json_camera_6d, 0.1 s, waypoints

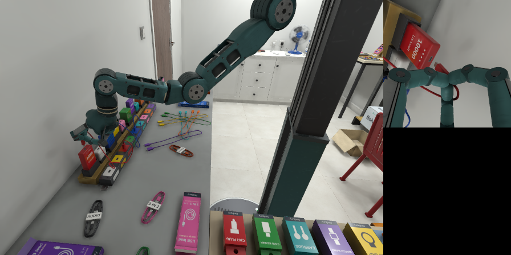R -377 38 687, -76 52 38, -64 -69 -34, 1, tips 0 -5 134, 9 5 136, -9 5 136. Base. Camera 580, 1 -85 -53
{"arm": {"position": [-0.377, 0.038, 0.687], "rotation": [-0.078, 0.502, -0.861, -0.640, -0.688, -0.343], "gripper": 0.001, "thumb": [0.000, -0.005, 0.134], "index": [0.009, 0.005, 0.136], "middle": [-0.009, 0.005, 0.136]}, "base": [0.000, 0.000, 0.000]}

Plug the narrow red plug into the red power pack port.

{"arm": {"position": [-0.377, 0.039, 0.688], "rotation": [-0.080, 0.503, -0.860, -0.638, -0.689, -0.343], "gripper": 0.000, "thumb": [0.000, 0.002, 0.129], "index": [-0.006, -0.004, 0.123], "middle": [0.006, -0.004, 0.123]}, "base": [0.000, 0.000, 0.001]}
